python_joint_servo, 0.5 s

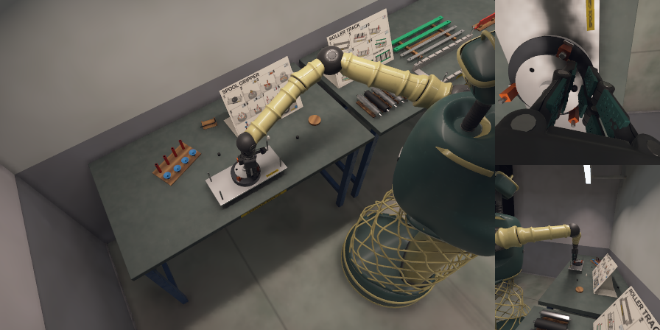R joints 103 -1 64 75 -70 -69 -147, 775 228 958, 1 -1 -100, -60 80 -1, 15. Torso joints 707. Base. Camera 266 916 2289, 34 -44 -83, -88 -47 -11
arm.servo_j([1.791, -0.016, 1.114, 1.311, -1.230, -1.203, -2.574])
arm.gripper.move(0.015)
torso.move(0.707)
base.move(0.000, 0.000, 0.000)

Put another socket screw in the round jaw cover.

arm.servo_j([1.818, -0.039, 1.072, 1.306, -1.179, -1.169, -2.086])
arm.gripper.move(0.000)
